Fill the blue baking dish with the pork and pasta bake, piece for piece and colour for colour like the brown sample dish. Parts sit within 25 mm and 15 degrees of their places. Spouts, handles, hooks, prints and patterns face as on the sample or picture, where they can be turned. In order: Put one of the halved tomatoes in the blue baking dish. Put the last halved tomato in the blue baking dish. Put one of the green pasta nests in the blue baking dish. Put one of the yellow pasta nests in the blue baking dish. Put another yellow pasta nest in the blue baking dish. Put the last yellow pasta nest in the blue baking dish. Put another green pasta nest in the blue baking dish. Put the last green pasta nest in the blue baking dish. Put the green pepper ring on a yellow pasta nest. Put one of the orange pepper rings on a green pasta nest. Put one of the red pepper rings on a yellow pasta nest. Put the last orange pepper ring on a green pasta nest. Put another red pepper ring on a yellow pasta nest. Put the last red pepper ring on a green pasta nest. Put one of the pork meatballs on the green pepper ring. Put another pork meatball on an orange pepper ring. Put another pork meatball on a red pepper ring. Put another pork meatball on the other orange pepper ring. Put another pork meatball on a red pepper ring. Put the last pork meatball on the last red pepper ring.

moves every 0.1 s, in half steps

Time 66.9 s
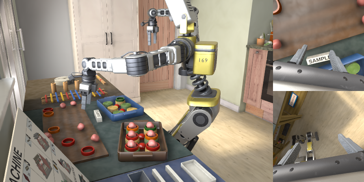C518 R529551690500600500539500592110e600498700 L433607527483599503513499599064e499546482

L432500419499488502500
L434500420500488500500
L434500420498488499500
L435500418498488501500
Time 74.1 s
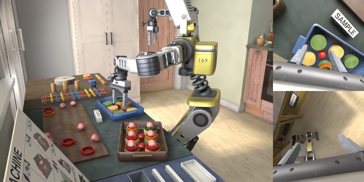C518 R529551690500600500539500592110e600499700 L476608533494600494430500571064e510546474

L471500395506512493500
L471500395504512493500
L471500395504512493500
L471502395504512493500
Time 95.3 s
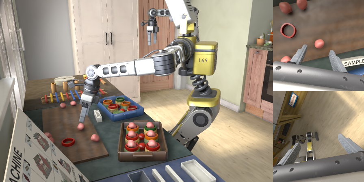C518 R529551690500600500539500592110e600499700 L438607489470596503507499600064e524543468

L461502407496528486500
L461502407496526486500
L462504410496526486500
L469514422497520491500
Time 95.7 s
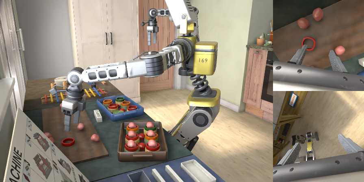C518 R529551690500600500539500592110e600499700 L430608470481598506526499597064e514545472

L476522441497514495500
L487516465497508497500
hold
hold
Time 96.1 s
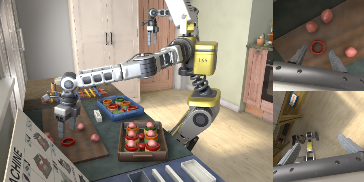C518 R529551690500600500539500592110e600499700 L428610464483598506530500595064e507547476

hold
L499532498500500500497
L497558497500500500496
L499552498
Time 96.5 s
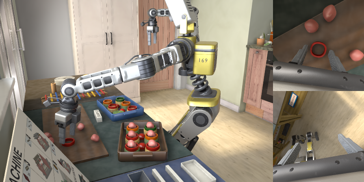C518 R529551690500600500539500592110e600499700 L428618464484599505530500595060e506549477

L500528500500500500497
L500510500
L500504500500500500497
hold
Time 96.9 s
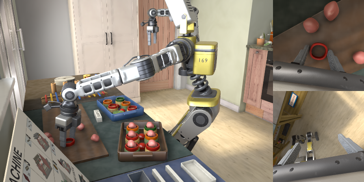C518 R529551690500600500539500592110e600499700 L428621463484599505530500595054e505550478

L500500500500500500497
hold
L500500500500500500497
hold
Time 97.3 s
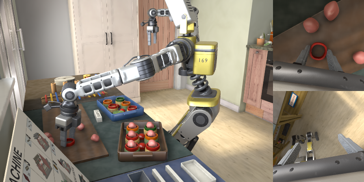C518 R529551690500600500539500592110e600499700 L428621463484599505530500595048e505550478

L500500500500500500497
L499494502
L503470505
L510444515
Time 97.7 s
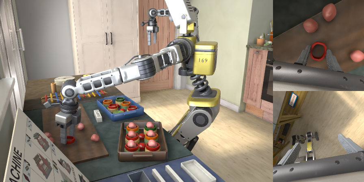C518 R529551690500600500539500592110e600499700 L428616464484599505530500595045e506549477

L528438540
L544448563
L554468579
L558486586500500500500
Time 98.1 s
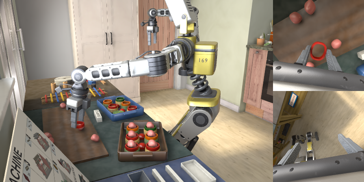C518 R529551690500600500539500592110e600498700 L436607476483598505530500595045e517544471

L559498589
L561502591
L561502591
L559502589
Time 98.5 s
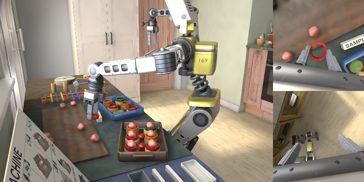C518 R529551690500600500539500592110e600498700 L450607498483598505530501595045e525541468

L559502589e512502495
L561500589
L559500590
L559502589
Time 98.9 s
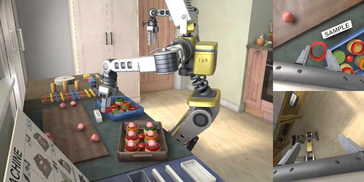C518 R529551690500600500539500592110e600499700 L461607515483598505530501595045e526541468

L559510589
L557518584
L542530563
L526540539
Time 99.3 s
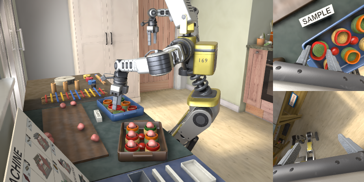C518 R529551690500600500539500592110e600499700 L473612532483598505530501595045e520543469

L513536519
L505526506
L500514500
hold
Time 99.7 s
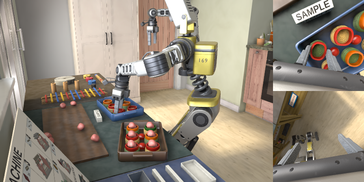C518 R529551690500600500539500592110e600499700 L474617534483598505530500595045e518544471

hold
L500500500500500500520
hold
hold
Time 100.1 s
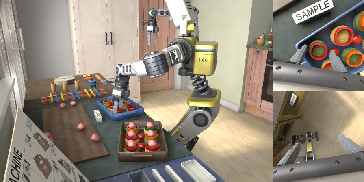C518 R529551690500600500539500592110e600499700 L474617534483598505530500595065e518544471

hold
hold
hold
L492472506500500500497
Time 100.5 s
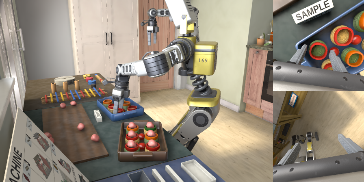C518 R529551690500600500539500592110e600499700 L474616534484599505530500595065e518544471

L478450512501498498496
L451454525499496496500
L426474539497492495500
L413488547498492493500e410520557
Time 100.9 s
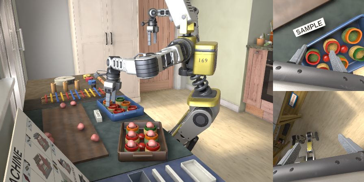C518 R529551690500600500539500592110e600499700 L462608540487599504526500596065e509547475

L411496549498492493500
L409498546497492495497
L411502547497492495500
L409502548499492496497
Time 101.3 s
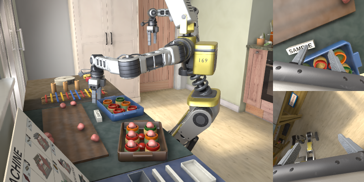C518 R529551690500600500539500592110e600499700 L442608550492600501521500598055e492550490

L409502548499490496500
L409500548499490496497
L411500547500492494500
L414502543499492496497
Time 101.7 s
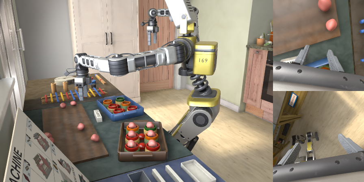C518 R529551690500600500539500592110e600499700 L423608560497600501514499599049e479552509

L419504543497492495500
L428510537499494498497
L441520530499496498500
L459520517
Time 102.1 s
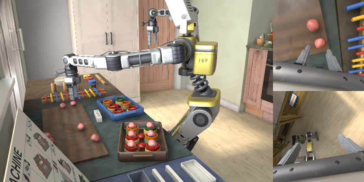C518 R529551690500600500539500592110e600499700 L409610568501600500510500599046e473552533

hold
hold
hold
hold
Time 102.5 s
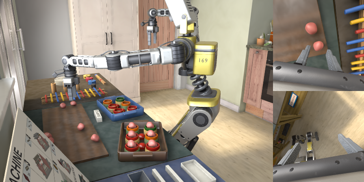C518 R529551690500600500539500592110e600499700 L408611568500600500510500599046e473552537

hold
L499524498500500500497
L497546497500500500496
L498542499
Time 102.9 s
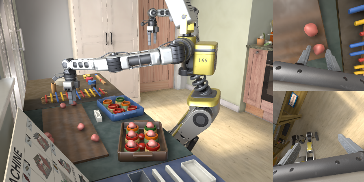C518 R529551690500600500539500592110e600499700 L408617568500600500510500599042e473554538

L500522500500500500497
L498508499
L500504500500500500497
hold
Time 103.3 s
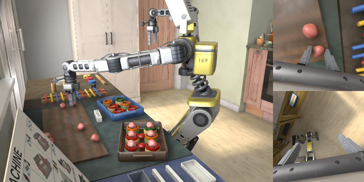C518 R529551690500600500539500592110e600499700 L408619568500600500510500599036e473556540

L500500500500500500497
hold
L500498500500500500497
hold
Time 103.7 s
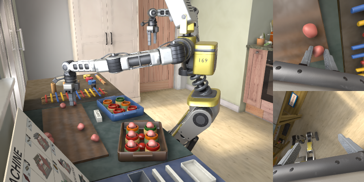C518 R529551690500600500539500592110e600499700 L408619568500600500510500599032e473556539

hold
hold
L500500500500500500497
L500500500500500500496
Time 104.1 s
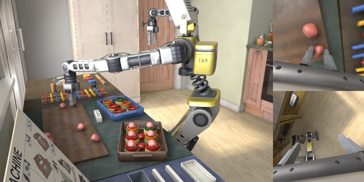C518 R529551690500600500539500592110e600499700 L408618568500600500510500599029e473556539

hold
hold
L506472502
L514446502
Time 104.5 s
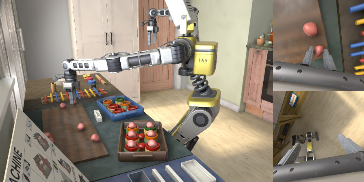C518 R529551690500600500539500592110e600499700 L408615568500600500510500599028e473555538

L536440504
L560450507
L578466511
L590482512
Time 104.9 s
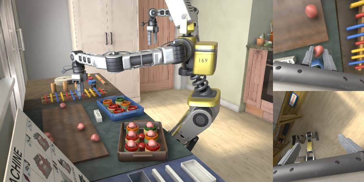C518 R529551690500600500539500592110e600499700 L422605570500600500510500599028e474552523

L598496514e516496438
L600500515e518498445
L602500516
L600500515
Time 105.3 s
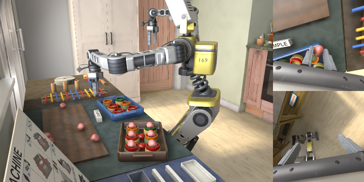C518 R529551690500600500539500592110e600498700 L443605573499600500510500599028e478551511

L600502515
L600502515
L600508515
L598516514
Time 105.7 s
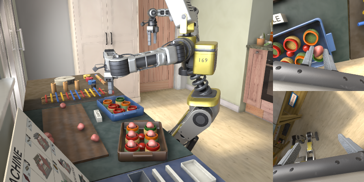C518 R529551690500600500539500592110e600498700 L464606577499600500510500599028e480553507

L578528511
L552538509
L525538505
L510528503
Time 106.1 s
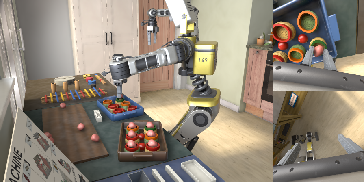C518 R529551690500600500539500592110e600498700 L474613578500600500510500599028e481556507

L502516501
hold
hold
hold
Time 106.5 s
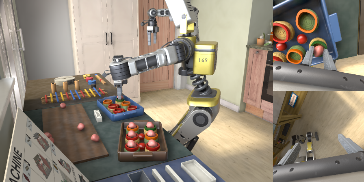C518 R529551690500600500539500592110e600498700 L474614578500600500510500599028e481557507

L498500499500500500519
hold
hold
hold
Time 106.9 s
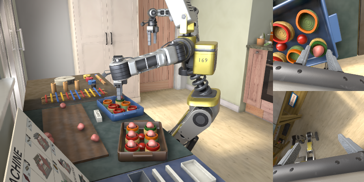C518 R529551690500600500539500592110e600498700 L474614578500600500510500599047e481557507

hold
hold
L496472486
L486448469
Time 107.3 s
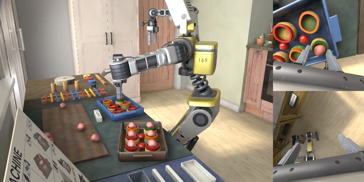C518 R529551690500600500539500592110e600498700 L473611576500600500510500599047e481556506

L472452440
L460472415
L454486401
L453494398
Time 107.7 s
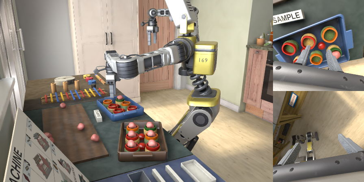C518 R529551690500600500539500592110e600498700 L465605558500600500510500599047e489551492

L453500398
L453502398
L453500398
L453500398
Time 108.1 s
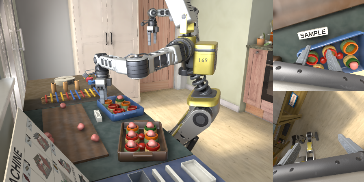C518 R529551690500600500539500592110e600498700 L455605536500600500510500599047e500549481

L452500400
L452500400
L453500398
L455500399
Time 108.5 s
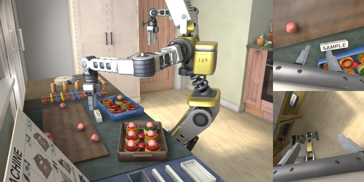C518 R529551690500600500539500592110e600498700 L445605514501600500510500599047e506547477

L454504401
L456508403
L463524420
L473536444499500502500
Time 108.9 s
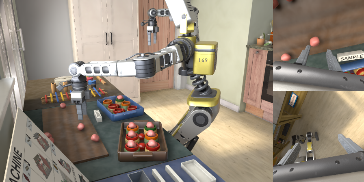C518 R529551690500600500539500592110e600498700 L437608495501600500510500600047e506547477

L485526473
L494510492
L500500500
hold
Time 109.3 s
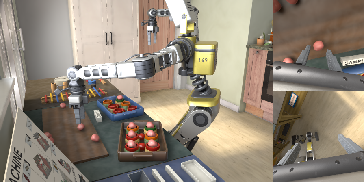C518 R529551690500600500539500592110e600498700 L436611493500600500510500599047e506548477

L500504500500500500497
L498524499500500500496
L498542501
L498538501500500500497
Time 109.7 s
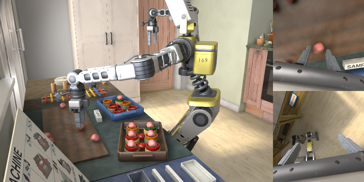C518 R529551690500600500539500592110e600498700 L435617493500600500510500599040e505549478

L498522499
L500508500500500500497
hold
L500500500500500500497
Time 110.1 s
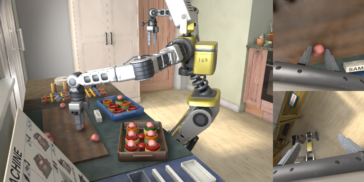C518 R529551690500600500539500592110e600498700 L435618493500600500510500599034e505550478

L500500500
L500500500500500500497
hold
hold
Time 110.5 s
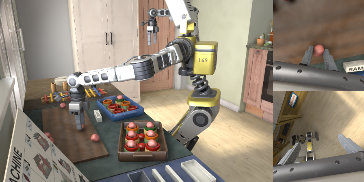C518 R529551690500600500539500592110e600498700 L435618493500600500510500599031e505550478

hold
L500500500500500500497
L500500500500500500496
hold
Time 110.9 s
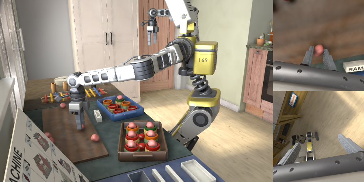C518 R529551690500600500539500592110e600498700 L435618493500600500510500599028e505550478

hold
L503468505
L509438513
L526426533
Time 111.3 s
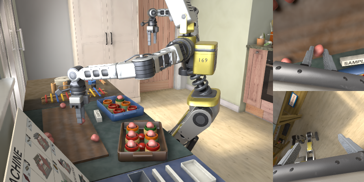C518 R529551690500600500539500592110e600498700 L437610495500600500510500599028e506548477

L542434554
L553454574
L560476585
L565492590
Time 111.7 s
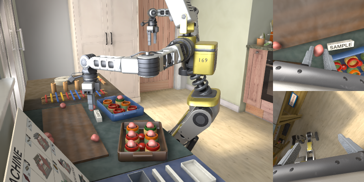C518 R529551690500600500539500592110e600498700 L447601509499600500510500599028e510546474

L565500590
L565502590
L565502590
L565500590
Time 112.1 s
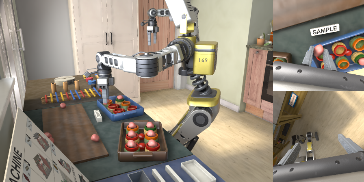C518 R529551690500600500539500592110e600498700 L462601531500600500510500599028e509546475

L565500590
L565502590
L564504588e454514536
L562516585e450516543
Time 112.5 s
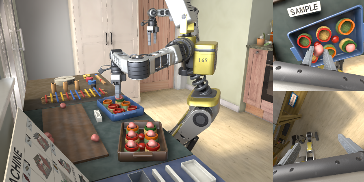C518 R529551690500600500539500592110e600498700 L474602547500600500510500599028e501549481

L558530580
L541546558
L524552532
L509544511
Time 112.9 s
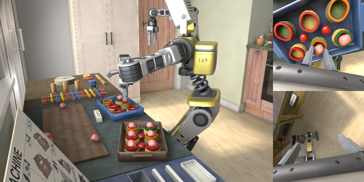C518 R529551690500600500539500592110e600498700 L483612561500600500510500599028e493555489

L501528502
L500512500
L500504500
hold
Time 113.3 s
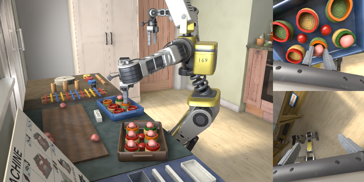C518 R529551690500600500539500592110e600498700 L484614561500600500510500599028e493556489

hold
L500500500500500500519
hold
hold
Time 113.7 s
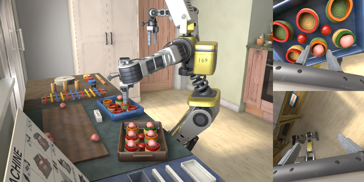C518 R529551690500600500539500592110e600498700 L483614561500600500510500599047e493556489

hold
hold
hold
L497472491
